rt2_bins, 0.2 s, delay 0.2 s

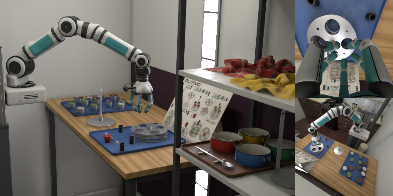R 575 -410 141, 0 1 -100, 75 66 1, 37, tips 0 -27 146, 25 -8 147, 15 22 147, -15 22 147, -25 -8 147. Base. Camera -348 -2233 707, 45 86 -24, 89 -46 2

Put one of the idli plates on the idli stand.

0 132 119 116 129 128 125 195 128 128 128 128 128 128 128 128 128 128 128 128 128 128 128 128 128 128
